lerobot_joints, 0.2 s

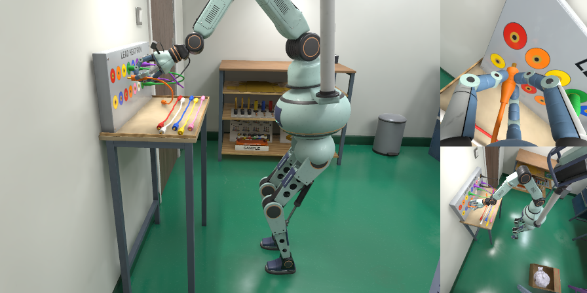R joints -23 30 107 21 -28 68, 644 240 1029, 86 20 -47, 27 -96 7, 15, tips 0 -18 144, 8 4 142, -16 10 145. Torso joints 284. Base. Camera 273 1530 1245, 4 -93 -36, -100 -4 1
{"j1.pos": -23.0, "j2.pos": 30.4, "j3.pos": 107.0, "j4.pos": 21.1, "j5.pos": -27.7, "j6.pos": 68.4, "grip.pos": 10, "thumb_x.pos": 0.0, "thumb_y.pos": -18.2, "thumb_z.pos": 144.4, "index_x.pos": 8.3, "index_y.pos": 4.4, "index_z.pos": 141.6, "middle_x.pos": -15.6, "middle_y.pos": 9.9, "middle_z.pos": 144.6, "t1.pos": 283.8, "forward.pos": 0.0, "left.pos": 0.0, "turn_left.pos": 0.0}

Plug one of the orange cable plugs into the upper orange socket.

{"j1.pos": -25.5, "j2.pos": 29.1, "j3.pos": 107.1, "j4.pos": 42.2, "j5.pos": -30.6, "j6.pos": 58.9, "grip.pos": 0, "thumb_x.pos": 0.0, "thumb_y.pos": 4.1, "thumb_z.pos": 131.0, "index_x.pos": -5.3, "index_y.pos": -4.4, "index_z.pos": 131.8, "middle_x.pos": 9.4, "middle_y.pos": -11.1, "middle_z.pos": 123.6, "t1.pos": 283.8, "forward.pos": 0.1, "left.pos": 0.0, "turn_left.pos": 0.0}
